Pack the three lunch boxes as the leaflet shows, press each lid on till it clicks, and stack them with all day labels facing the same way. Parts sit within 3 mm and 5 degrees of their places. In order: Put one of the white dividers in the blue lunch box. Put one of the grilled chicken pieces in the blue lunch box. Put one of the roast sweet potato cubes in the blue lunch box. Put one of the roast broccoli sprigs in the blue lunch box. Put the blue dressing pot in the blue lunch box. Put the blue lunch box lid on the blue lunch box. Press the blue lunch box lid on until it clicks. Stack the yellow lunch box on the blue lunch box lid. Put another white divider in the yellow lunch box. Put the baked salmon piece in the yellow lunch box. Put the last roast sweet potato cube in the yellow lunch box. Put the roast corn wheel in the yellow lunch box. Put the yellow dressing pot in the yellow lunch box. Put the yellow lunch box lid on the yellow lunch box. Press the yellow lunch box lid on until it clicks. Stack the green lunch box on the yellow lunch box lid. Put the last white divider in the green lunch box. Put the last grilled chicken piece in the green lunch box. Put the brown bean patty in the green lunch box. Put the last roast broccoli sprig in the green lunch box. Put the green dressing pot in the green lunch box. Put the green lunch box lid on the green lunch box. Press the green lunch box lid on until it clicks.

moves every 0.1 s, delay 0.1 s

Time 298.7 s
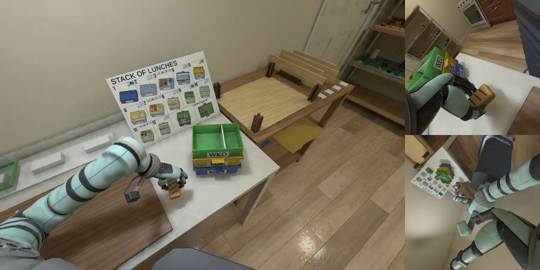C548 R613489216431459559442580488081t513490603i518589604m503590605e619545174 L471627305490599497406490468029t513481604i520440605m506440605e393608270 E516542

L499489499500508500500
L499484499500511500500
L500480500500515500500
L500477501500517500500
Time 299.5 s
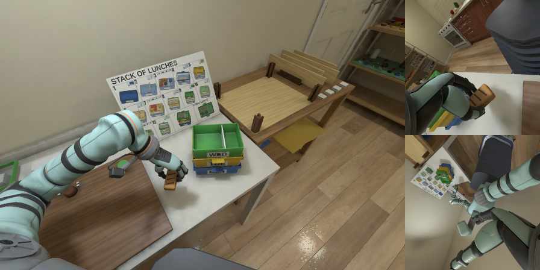C548 R613488216431459559442580488081t513490603i518589604m503590605e619545174 L473612306490599502401490508029t513481604i520440605m506440605e392597284 E516542

L504478506499518500500
L505480508500518500500
L507480510500518500500
L509483511500518500500
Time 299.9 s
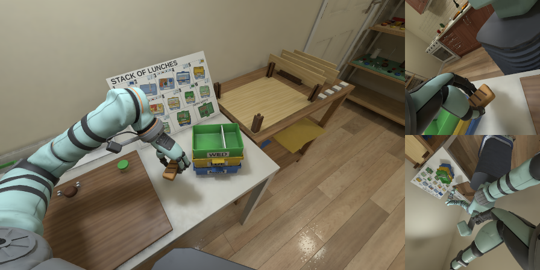C548 R613488216431459559442580488081t513490603i518589604m503590605e619545174 L475603310490599504407489535029t513481604i520440605m506440605e396589295 E516542

L510485512500518499500
L511487514500518499500
L511489515501518500500t502489498e524492519
L512492515501518500500
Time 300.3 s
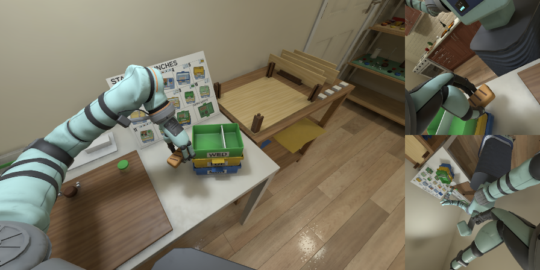C548 R613488216431459559442580488081t513490603i518589604m503590605e619545174 L480598316492599506420490560029t513481604i520440605m506440605e404583304 E516542

L513494516500518500500
L513495517500518500500
L512496517501517500500
L512497516501517499500
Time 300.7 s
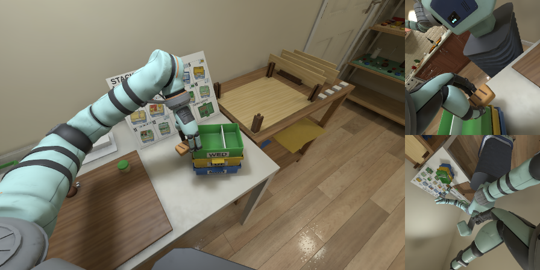C548 R613488216431459559441580488081t513490603i518589604m503590605e619545174 L486596323493599508440490579029t514481605i520440605m506440605e416579312 E516542

L513497516501518499500
L513497517501518500500e525481512
L512497517501518500500e523477511
L512498516501518500500e524478510
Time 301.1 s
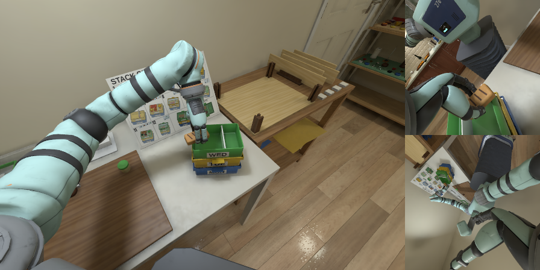C548 R613489216431459559441580488081t513490603i518589604m503590605e619545174 L492595331496599509464490593029t514481605i520440605m506440605e426572317 E516542

L512499515501517500500e525481508
L511500514501516499500e524482506
L509502512501514499500e520482504
L504505508501509500500e513490502
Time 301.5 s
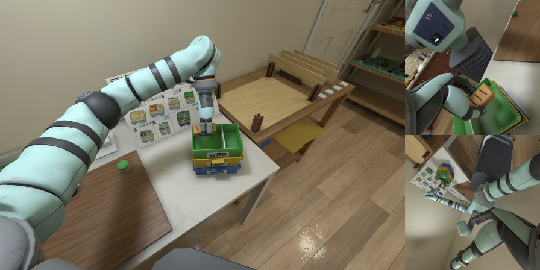C548 R613489216431459559441580488081t513490603i518589604m503590605e619545174 L498596338499599510489490599029t514481605i520440605m506440605e437563321 E516542

L502506503500505500500
L500504501
hold
L498498499501500500500
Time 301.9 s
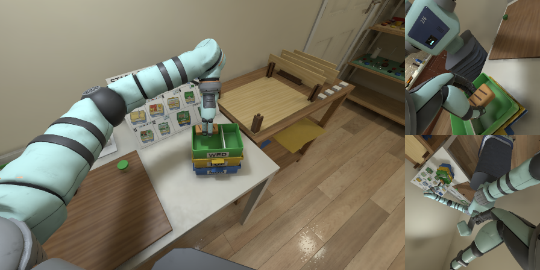C548 R613489216431459559442580488081t513490603i518589604m503590605e619545174 L499598340500600510496490599029t514481605i520440605m506440605e441561321 E516542

hold
hold
L499499499
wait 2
L500499499
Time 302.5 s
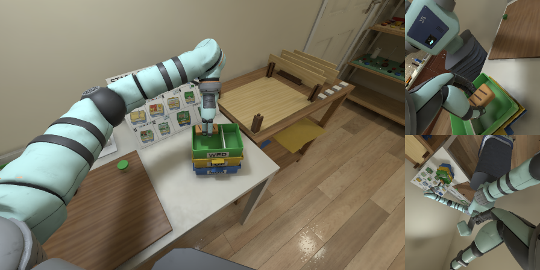C548 R613489216431459559441580488081t513490603i518589604m503590605e619545174 L499598340499599511496489599029t514481605i520440605m506440605e441561321 E516542

hold
Lt500488497m499505499
hold
hold
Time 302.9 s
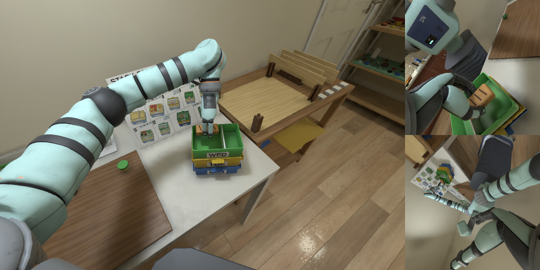C548 R613489216431459559442580488081t513490603i518589604m503590605e619545174 L499599340499599511496489599029t513481604i520440605m506440605e441561321 E516542

L499506500
L499514500500501500500
L500519499
L499521499
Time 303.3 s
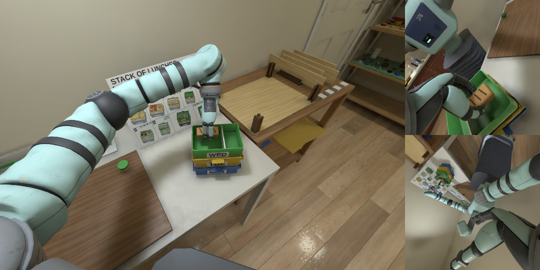C548 R613489216431459559442580488081t513490603i518589604m503590605e619545174 L500603340499599511497489599029t513481604i520440605m505439605e441564321 E516542

L499518499
L499514499
L498510499
L498507499t500492498i499505499m500504499
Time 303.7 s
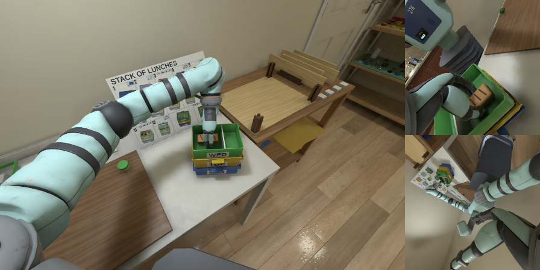C548 R613489216431459559442580488081t513490603i518589604m503590605e619545174 L500611340499599510496490599029t513481604i520440605m505439605e442570320 E516542

L499503499t500497500i500502500m500501500
Lt500501500i500499500m500499500
Lt500501500i500498500m500498500
Lt500501500i500497500m500498500
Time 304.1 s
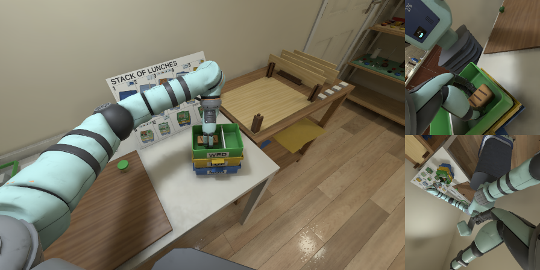C548 R613489216431459559442580488081t513490603i518589604m503590605e619545174 L500613340499599511496489599032t513483605i520439605m505439605e442571319 E516542

Lt500501500i500497500m500497500
Lt500502500i500497500m500497500
hold
Lt500502500i500499500m500499500
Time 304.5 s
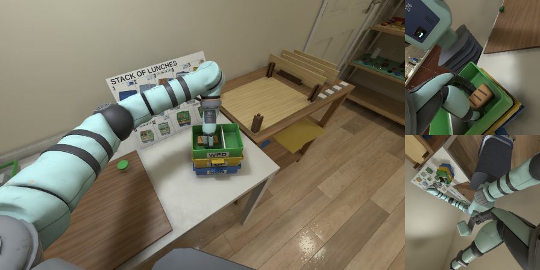C548 R613489216431459559442580488081t513490603i518589604m503590605e619545174 L500613340499599511496489599037t513485605i520435605m505435605e442571319 E516542

hold
L499499500501500499500
L499497499508500500500
L498495497515500500500
L497494497519500500500
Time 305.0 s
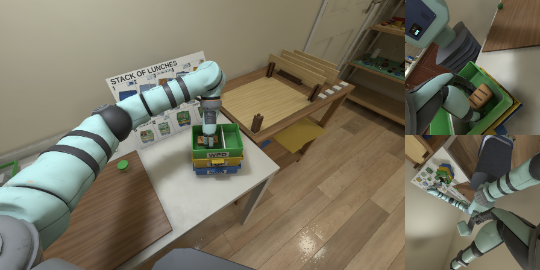C548 R613489216431459559441580488081t513490603i518589604m503590605e619545173 L500612340499598519497481598038t513486605i520435605m505435605e441572319 E516542

L498494498519500501500
L499495500519499501500
L499495501519500500500e495508497
L499496501519500500500
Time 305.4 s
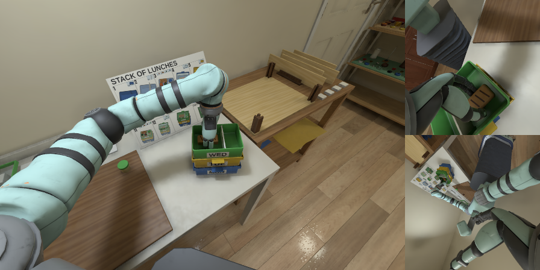C548 R613489216431459559442580488081t513490603i518589604m503590605e619545174 L500610341498589546496453588038t513486605i520435605m505435605e436574318 E516542

L499496501518500501500
L498497501511500501500
L498498502
L499499501
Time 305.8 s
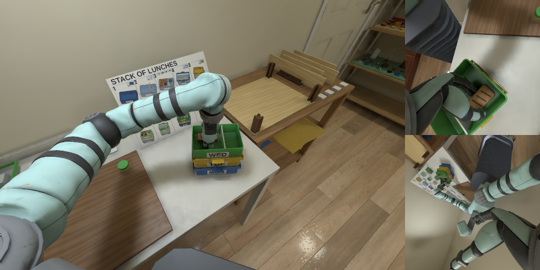C548 R613489216431459559442580488081t513490603i518589604m503590605e619545174 L499609342498577564497436577038t513486605i520435605m505435605e434576318 E516542

hold
L499498497
L499498496
L499498497
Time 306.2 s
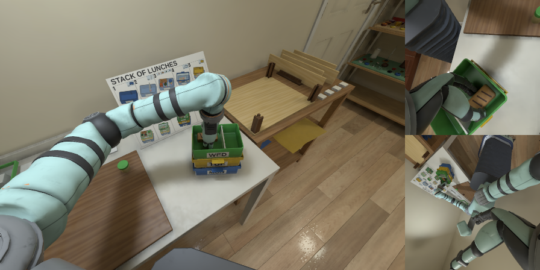C548 R613489216431459559441580488081t513490603i518589604m503590605e619545174 L499609342498577564497436577038t513486605i520435605m505435605e434576317 E516542

hold
hold
L498487499
L498475499
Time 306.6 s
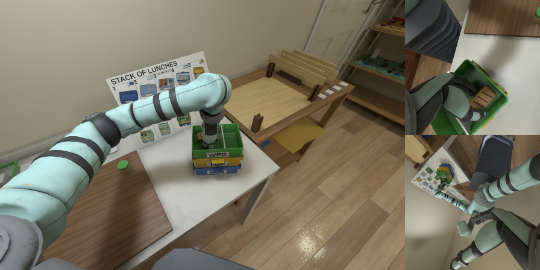C548 R613489216431459559442580488081t513490603i518589604m503590605e619545174 L499608342498577564497436577038t513486605i520435605m505435605e434576317 E516542

L497468499500499499500
L495466498499497497500t500503500i500498500m500498500
L483471495497493494500t500506500i500495500m500495500e481485500
L470481492495489491500e466497494
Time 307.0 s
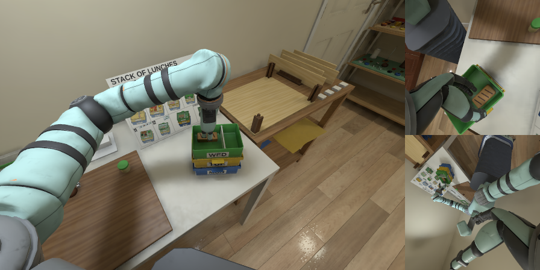C548 R613489216431459559441580488081t513490603i518589604m503590605e619545174 L498595341498578563492437577040t513487605i520434605m505434605e432566320 E516542

L463495491494487489500
L459506490493486488500
L458512489493485489500
L459513488494485490500
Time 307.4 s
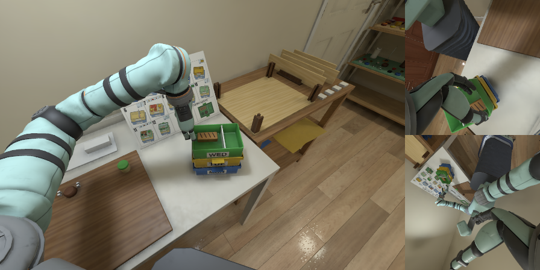C548 R613488216431459559442580488081t513490603i518589604m503590605e619545174 L482594337500583556467448579049t513491605i520430605m505430605e414568314 E516542

L460512488494485490500e456517468
L460512489493485490500e459515464
L459512489493485491500e461511461
L459512489493485491500e464508459
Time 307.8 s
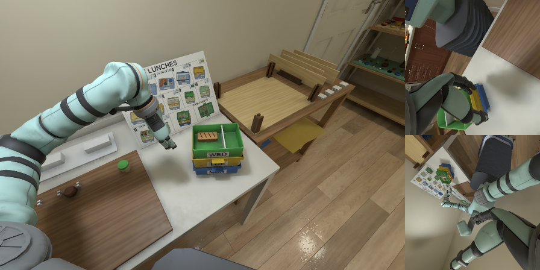C548 R613489216431459559442580488081t513490603i518589604m503590605e619545174 L465600332502588548442462572049t513491605i520430605m505430605e395575300 E516542

L459513489493485492500e467507457
L460512489494484492500e471506456
L460512489494484493500e475506455
L460513488493484493500e480507455
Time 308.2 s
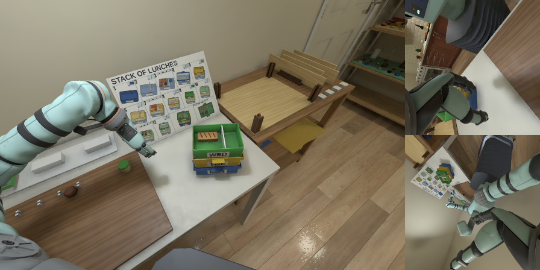C548 R613488216431459559442580488081t513490603i518589604m503590605e619545174 L448606327504592540422478559049t513491605i520430605m505430605e380578281 E516542

L460512488493484493500e484507456
L460512488493484494500e489508459
L460513489492484495500
L460513489492483495500
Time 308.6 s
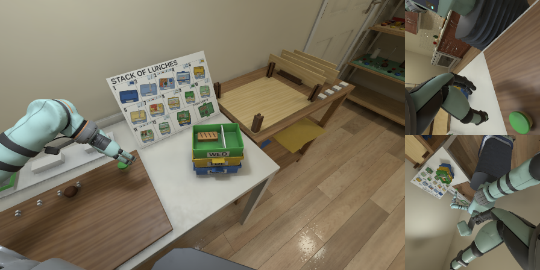C548 R613488216431459559442580488081t513490603i518589604m503590605e619545174 L430611322505595531409492540049t513491605i520430605m505430605e372582262 E516542

L460513489493483495500
L460513489493484495500
L460513489492484495500
L461513489492483496500
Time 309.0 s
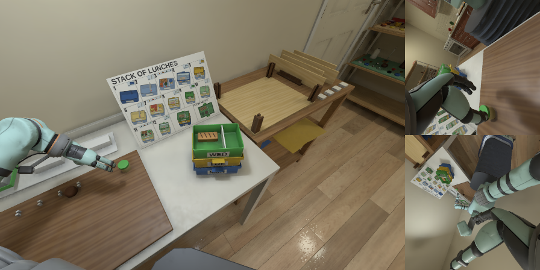C548 R613489216431459559442580488081t513490603i518589604m503590605e620545174 L413617317507597522401504516049t513491605i520430605m505430605e371584246 E516542

L461513489492483497500
L461513489492483497500
L461513489492483497500e502503483
L462512489493483497500
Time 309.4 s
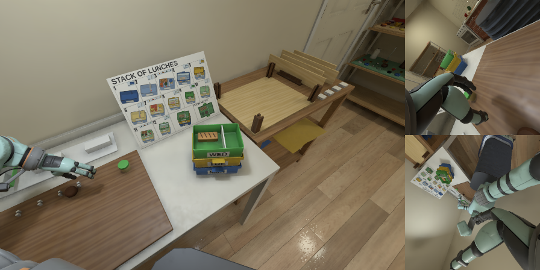C548 R613488216431459559442580488081t513490603i518589604m503590605e620545174 L395623312509599513401510489049t513491605i520430605m505430605e370584236 E516542

L466511490493485498500
L472509492494488499500
L480507495496491499500
L487504497497494500500
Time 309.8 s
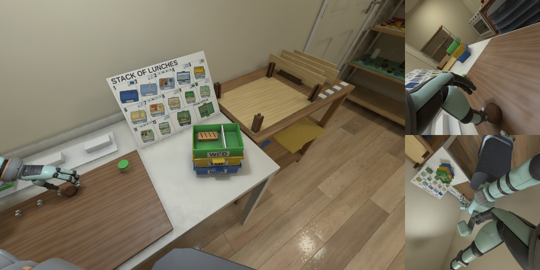C548 R613488216431459559442580488081t513490603i518589604m503590605e620545174 L381628308510599505406511468049t513491605i520430605m505430605e371584231 E516542

L494501498
hold
L500499500
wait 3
L501499501
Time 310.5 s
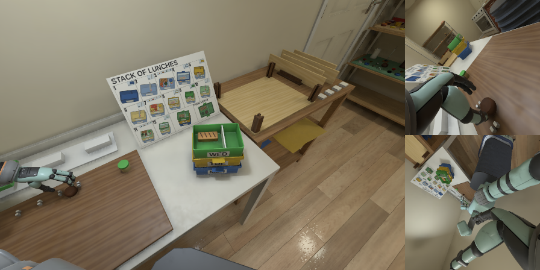C548 R613488216431459559442580488081t513490603i518589604m503590605e620545174 L379629307510599504407511464049t513491605i520430605m505430605e371583231 E516542

hold
L500498501
hold
L500499500
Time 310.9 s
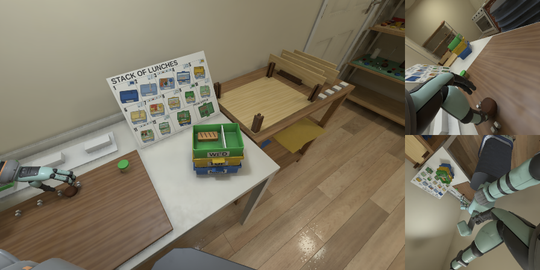C548 R613488216431459559442580488081t513490603i518589604m503590605e620545174 L379629308510599504407511464049t513491605i520430605m505430605e371583231 E516542

hold
L501503499
L501510499
L500515499
L500515500
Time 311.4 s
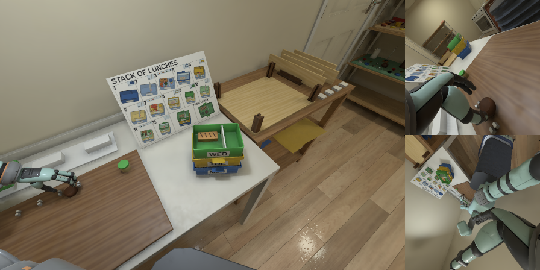C548 R613488216431459559442580488081t513490603i518589604m503590605e620545174 L379631307510599504407511464049t513491605i520430605m505430605e371585231 E516542

L500513500
L500511500
L500508499
Lt500493500i500505500m500506500
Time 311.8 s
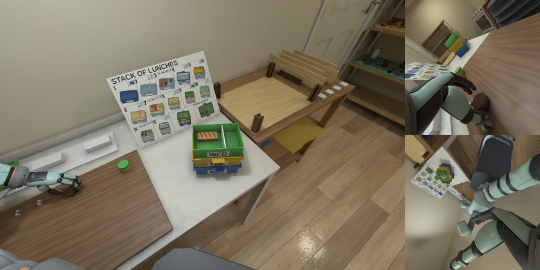C548 R613488216431459559442580488081t513490603i518589604m503590605e619545175 L379636308509599504407510464049t513492604i520430605m505430605e372588232 E516542

Lt501488500i500511500m500511500
Lt502494500i500501500m500501500
Lt502489499i500502499m500502499
Lt502484498i499503499m500503498
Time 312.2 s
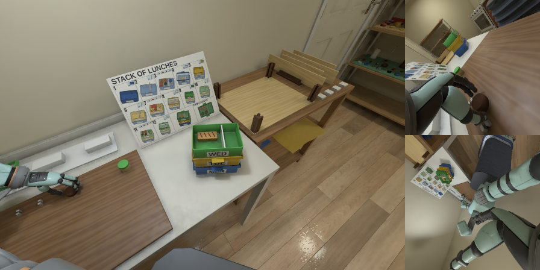C548 R613489216431458559441580488081t513490603i518589604m503590605e619545175 L379636308508600504407509464041t511490604i520437606m505437605e372588233 E516542

Lt502483498i499506499
hold
Lt501490499i500504500m500504500
hold
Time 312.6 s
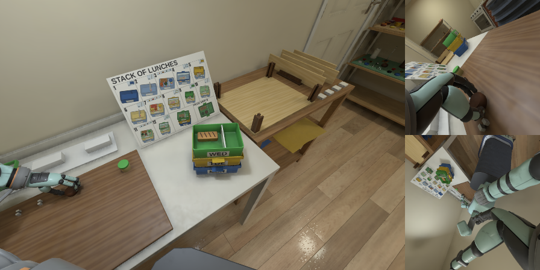C548 R613488216431459559442580488081t513490603i518589604m503590605e620545175 L379638307509600504407510464031t513482603i519439605m505438604e373588232 E516542

hold
hold
Lt500490498
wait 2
L501491501
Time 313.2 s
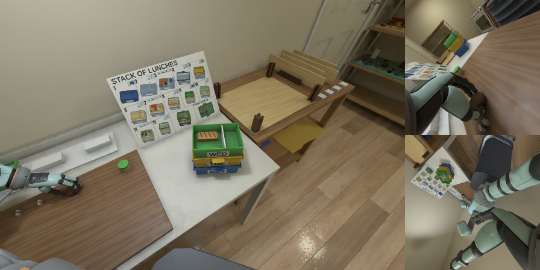C548 R613488216431459559442580488081t513490603i518589604m503590605e619545175 L379638308510599504407511464030t513482604i520439605m505439604e373589232 E516542

L505480502
L518474504500504500500t500490498i500505499m500507498
L533474507500508500500t501490498m500504499
L543478509500509500500t500495500i500503500
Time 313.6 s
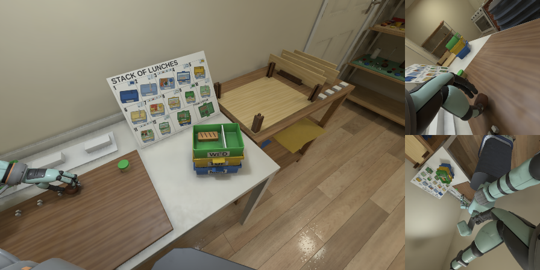C548 R613488216431459559442580488081t513490603i518589604m503590605e620545174 L383631308510599504406510467020t513475603i520443605m505443604e372585232 E516542

L546482510500509499500t500508502i500498501m500497502
L529488507500506499500i500497501
L509495502
Lt500504501
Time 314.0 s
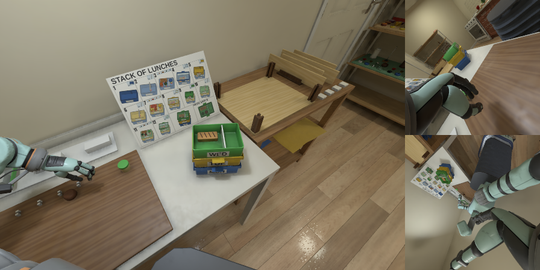C548 R613488216431459559442580488081t513490603i518589604m503590605e619545174 L399624312510600502403510478021t513476603i520443605m505442605e370582236 E516542

L499498499500500500500
L498491499
L496482498t500501500i500499500m500499500
L485489494t500507500i500493500m500493500
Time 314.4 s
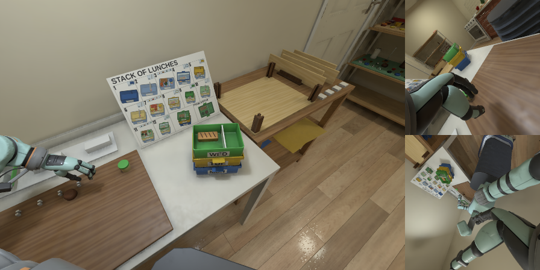C548 R613488216431459559442580488081t513490603i518589604m503590605e620545174 L399622312510600503403510478026t513480604i520442605m505441605e370581236 E516542

L470505489t500512500i500488500m500489500
L465516486m500490500
L468519487500500499500
L475516490
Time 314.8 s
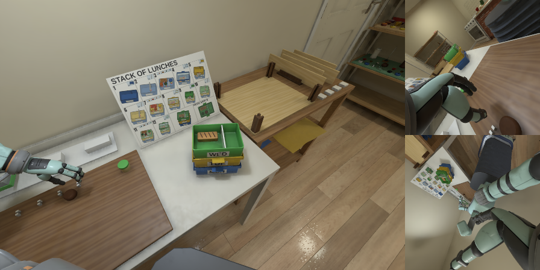C548 R613488216431459559442580488081t513490603i518589604m503590605e619545174 L388623308510599503403510478045t513489604i520432605m505432605e369580233 E516542

L482511493t500501500
L490506496
hold
hold
